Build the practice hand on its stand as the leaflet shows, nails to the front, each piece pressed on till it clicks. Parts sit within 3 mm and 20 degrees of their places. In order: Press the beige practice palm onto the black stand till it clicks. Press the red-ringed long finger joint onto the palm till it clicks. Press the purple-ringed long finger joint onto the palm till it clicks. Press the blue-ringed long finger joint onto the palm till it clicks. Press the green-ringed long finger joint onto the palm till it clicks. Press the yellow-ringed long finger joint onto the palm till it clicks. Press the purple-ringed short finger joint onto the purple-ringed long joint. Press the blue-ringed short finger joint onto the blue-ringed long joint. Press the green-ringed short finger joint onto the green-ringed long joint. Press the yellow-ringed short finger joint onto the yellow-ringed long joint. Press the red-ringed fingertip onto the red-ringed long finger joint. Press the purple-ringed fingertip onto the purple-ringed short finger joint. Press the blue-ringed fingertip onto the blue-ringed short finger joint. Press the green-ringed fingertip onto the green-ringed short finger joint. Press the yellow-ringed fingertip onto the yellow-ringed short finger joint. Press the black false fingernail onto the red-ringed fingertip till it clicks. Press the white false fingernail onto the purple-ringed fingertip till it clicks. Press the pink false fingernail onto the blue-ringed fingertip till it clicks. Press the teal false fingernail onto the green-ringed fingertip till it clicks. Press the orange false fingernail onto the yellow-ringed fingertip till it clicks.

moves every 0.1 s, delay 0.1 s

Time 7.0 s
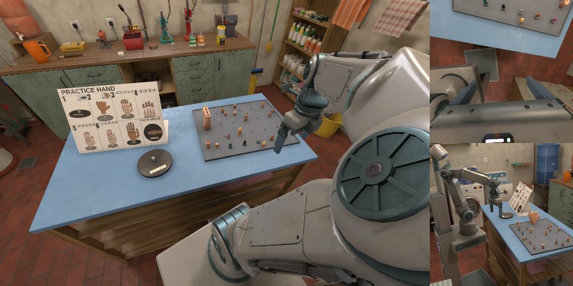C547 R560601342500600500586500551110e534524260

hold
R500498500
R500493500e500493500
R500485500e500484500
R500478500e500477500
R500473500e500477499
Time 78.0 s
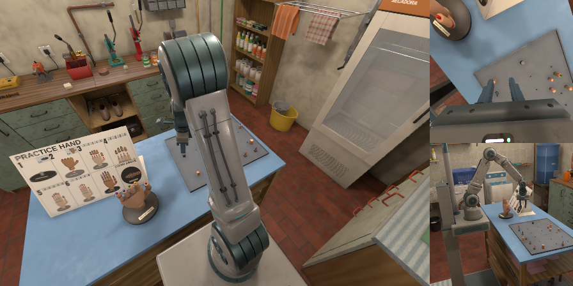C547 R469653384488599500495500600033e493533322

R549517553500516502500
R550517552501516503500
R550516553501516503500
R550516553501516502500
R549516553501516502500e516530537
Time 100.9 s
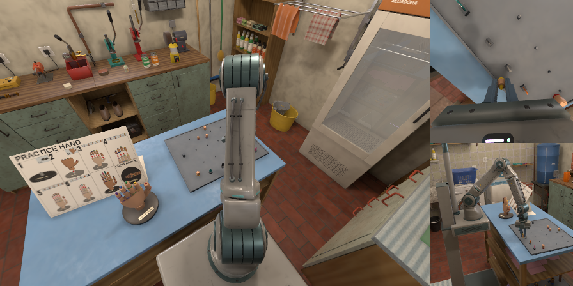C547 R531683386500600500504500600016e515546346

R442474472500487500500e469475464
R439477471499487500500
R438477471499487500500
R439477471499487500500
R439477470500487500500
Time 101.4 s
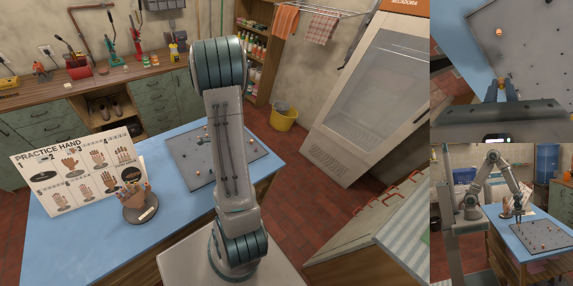C547 R503669373501600500481500598016e500534327

R439477471500486500500
R439477471500486501500
R439477471499487501500
R440477471499487500500
R439477472500487500500
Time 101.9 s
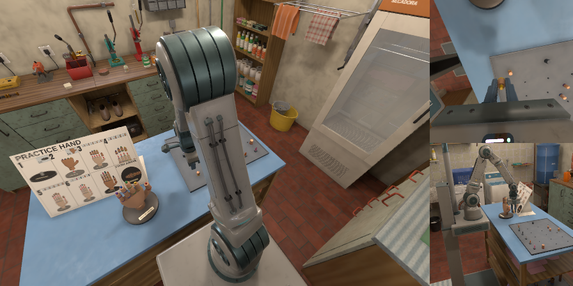C547 R469656356500600500457500590016e492526307

R439477471500487500500
R439477471500487500500e489499482
R440477472499487500500e487501485
R440477472499487500500
R444479474500488501500
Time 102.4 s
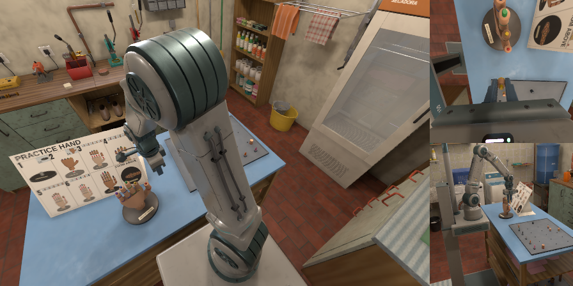C547 R438644342501600500437500578016e487526298

R456486479500490501500
R470494486500493500500
R486499493
R495500498
R500500500500500501500
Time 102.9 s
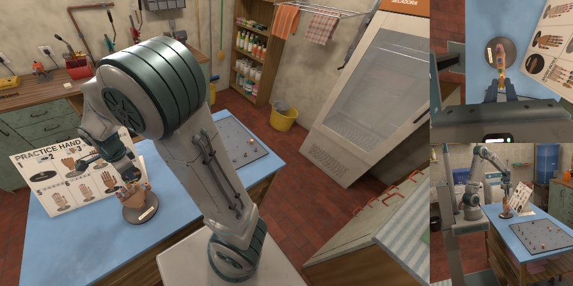C547 R422640334501600500428500569016e482527297

hold
hold
R501507501
R502513501
R501516501
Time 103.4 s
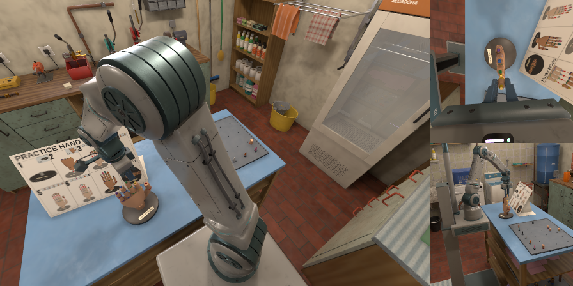C547 R421640334500600501428500569016e482527298

R500514500
R500512500
R500511500
R500509501
R500509500
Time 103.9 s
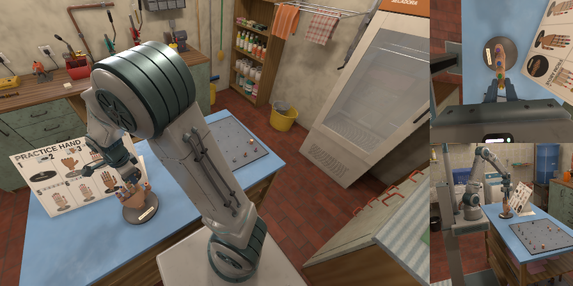C547 R422648334500600500428500569016e478529300

R500510500
R500512500
R501511500
hold
hold
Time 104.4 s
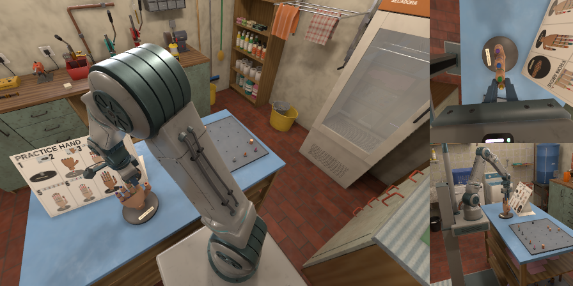C547 R421650335500600501428499569016e477530301

hold
R500504501
R500501501500500499512
R500500501
hold
hold
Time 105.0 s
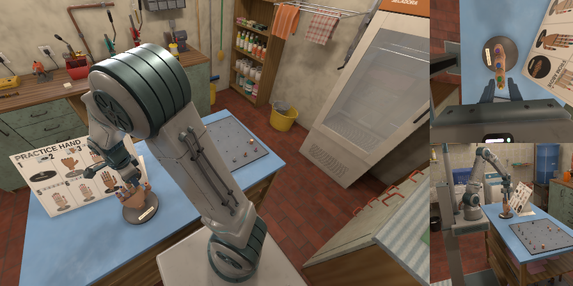C547 R422650334501600500428500569028e477530301

R501497500
R501487500
R503475501500502501500
R514465509500511501500
R527463518500522500500
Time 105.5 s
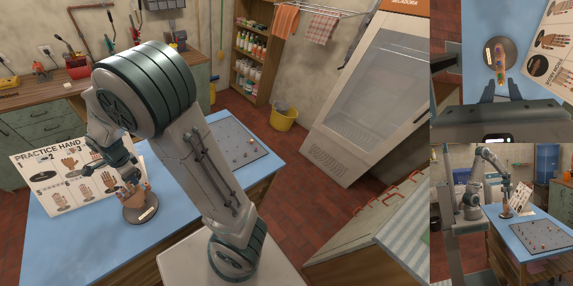C547 R423643335500600501429499571028e483527298

R537478526500534500500
R541498529500542500509
R547514532500541500500
R552520536500537500500
R556521538500534500500
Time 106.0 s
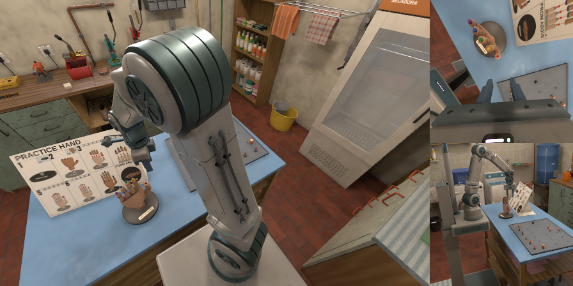C547 R440638347500600501477499597037e491525297

R556521539500533500500e497504517
R555522539500533500500
R555522539500533500500
R557522539500533500500
R556521539500533500500
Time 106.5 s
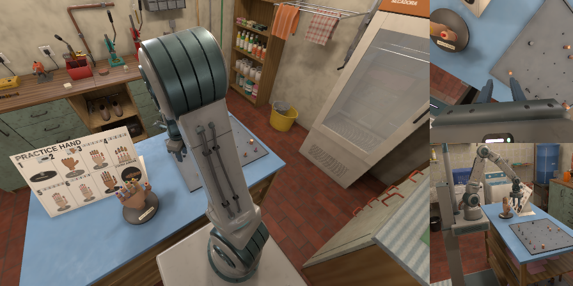C547 R468649366500600500536500593037e490527307

R555521539500533500500
R555521539501533500500
R556521539501533500500
R556520538500533500500
R556521539500533500500e506527542
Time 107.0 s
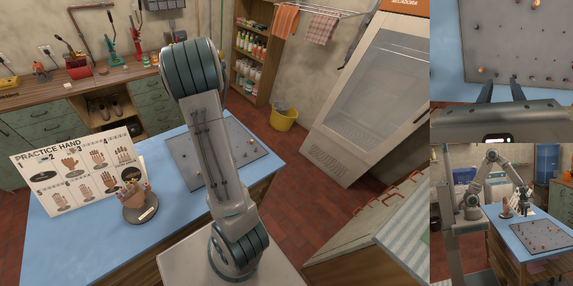C547 R496660386500600500581500558037e491535326

R556521539500533500500
R555521539501533500500
R555520539501533500500
R556521539501533500500
R555521539500533500500
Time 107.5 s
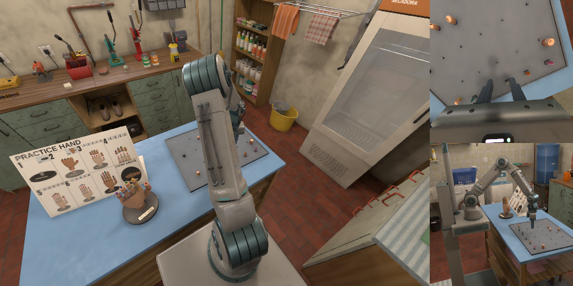C547 R525670405500600500600500503037e496550347

R555520538500533500500
R552519536501531499500e522545532
R542516530501525499500e519538524
R529512521501518500500e515528516
R515505511501510500500
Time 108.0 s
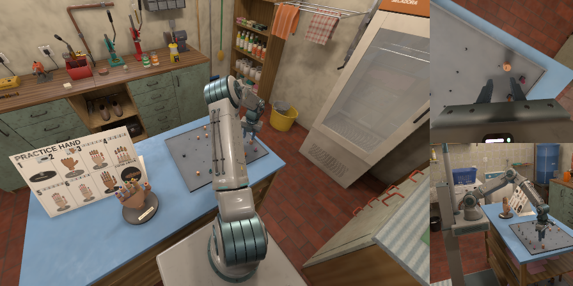C547 R551681423500600499587500451037e507572364

R506501504
hold
hold
hold
R501511498500498500500
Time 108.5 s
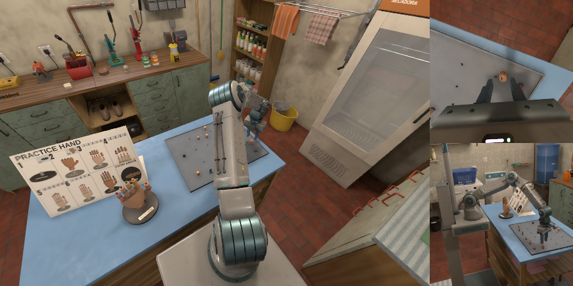C547 R555682426500600500583500444037e510575366

R502522497500496500500
R503527497
R502522499
R500512500
R499505500
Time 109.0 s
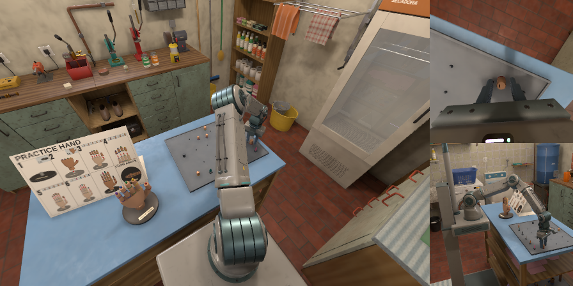C547 R556692425500600500584500446037e512581368

hold
R500500500500500500463
hold
hold
hold
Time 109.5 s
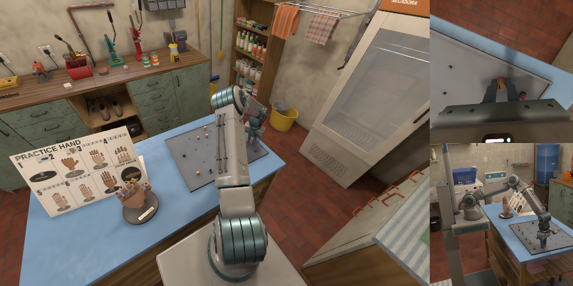C547 R556692425500600500584500446019e512581368

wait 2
R500487499
R498475498500498500500
R486467490500487500500
R472470481500476500500
R457476471500467500500
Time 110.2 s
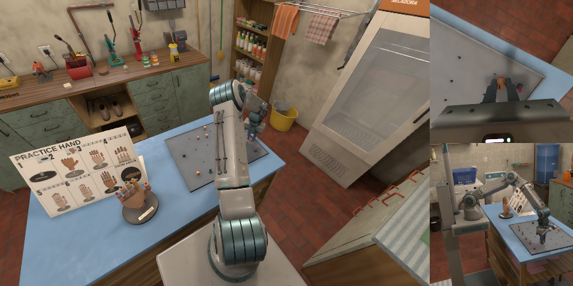C547 R552683423500600501590500456019e510574365

R447483464500464500500e474459471
R442486461499463500500e474461468
R441486461499463500500e478463466
R442486461499463500500e482465465
R442486460500463500500e483468464
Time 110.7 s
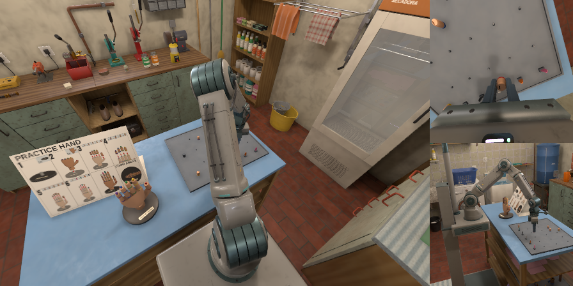C547 R522673403500600501597500524019e497550347

R442486461500463500500
R441486461499463500500
R442486461499463500500
R442486461499463500500
R442486461500462500500
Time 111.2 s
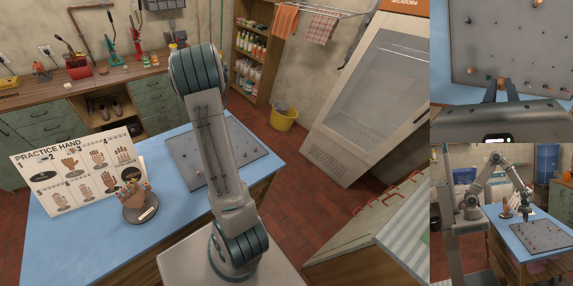C547 R496666385500600500567500574019e492539332

R442486461500463500500
R442486461500463500500
R442486461499463500500
R442486461499463500500
R442485462500463500500e490494475
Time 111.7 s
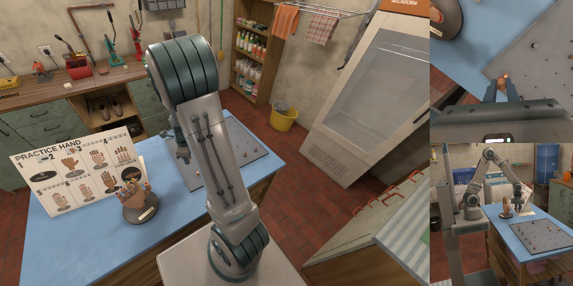C547 R466659366500600500507500600019e488531316

R442485462500463500500
R442485461500463500500
R443486462500464500500
R446487464500465500500
R458492472500473500500
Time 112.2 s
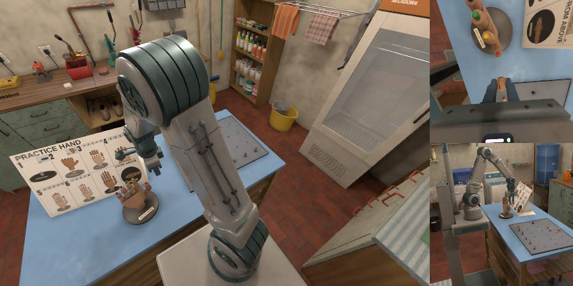C547 R437652346500600500446500584019e483529305

R473499482500482500500
R488502492499491500500
R496501498
hold
hold
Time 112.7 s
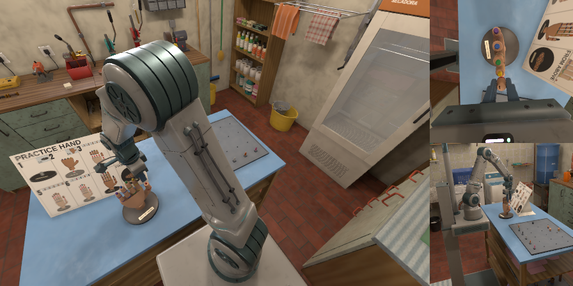C547 R427651340500600499428501569019e479530304

hold
R501507500
R501513501
R501516501
R500515500
R500513500
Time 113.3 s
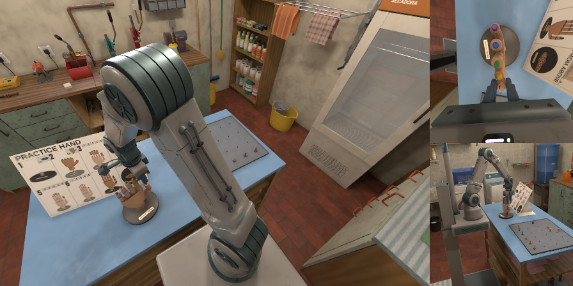C547 R428656340500600499428501569019e477531306

R500510500
R500509500
R500509500
R500511500
R500513500
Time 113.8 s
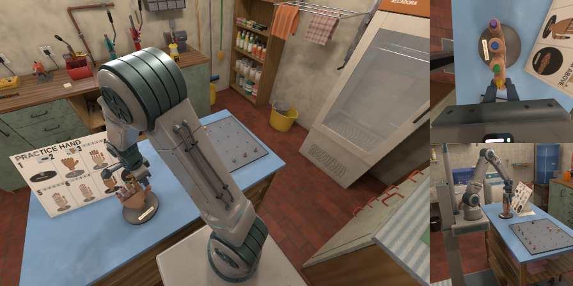C547 R427660340500600500428500569019e474534308

R500511500500500500500
hold
hold
R500504500
R501501500500500500512
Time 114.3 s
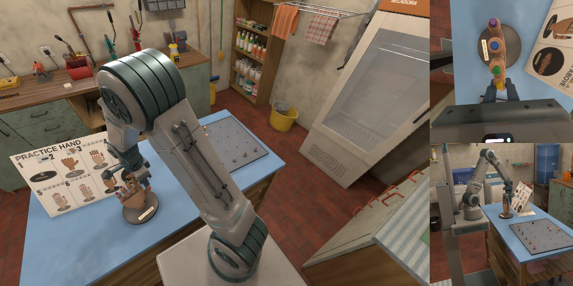C547 R427661340500600500428500569019e474534308

R501500500
hold
hold
R500497500
R500486500
